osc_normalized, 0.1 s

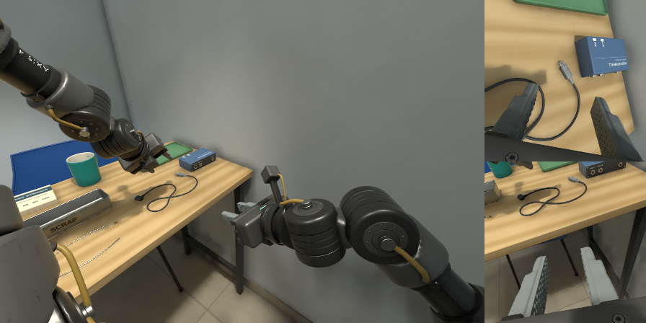R 417 294 859, 21 88 -43, 98 -21 5, 34. L 447 614 867, 64 36 -68, 76 -43 49, 57. Camera 123 55 1185, 71 53 -47, 60 -80 0

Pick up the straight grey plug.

[-0.004, 0.017, -0.010, 0.000, 0.000, 0.000, 0.38, 0.043, 0.037, -0.024, -0.034, 0.053, 0.101, 0.05]
